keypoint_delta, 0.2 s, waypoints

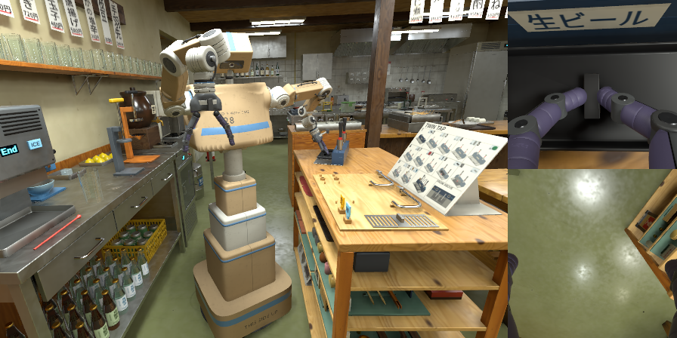R -140 156 764, 0 100 0, 88 0 48, 126, tips 0 -74 146, 0 74 147. L 457 421 1626, 49 86 -16, -38 4 -92, 8, tips 0 12 145, 0 -12 146. Base. Camera 1296, -1 30 95, 100 4 0

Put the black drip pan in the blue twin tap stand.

Rt500500500i500500500 L499501500499501496502501504t500503500i500497500 B500500500
